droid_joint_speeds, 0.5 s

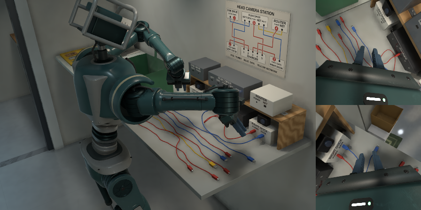R joints 99 51 -118 116 -127 83 -61, 480 -303 122, 40 -41 -82, -72 -69 0, 25. L joints 107 15 -110 111 -101 97 -37, 436 97 192, 38 43 -82, 76 -65 1, 24. Torso joints 483. Base. Camera -390 -1240 933, 40 79 -46, 86 -49 -9

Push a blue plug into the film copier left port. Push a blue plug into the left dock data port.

[-0.20, -0.10, 0.05, -0.38, 0.19, 0.18, 0.49, 0.78, -0.13, 0.50, -0.30, -0.06, -0.05, -0.05, 0.33, 0.78, -0.004, 0.000, 0.000, 0.000]
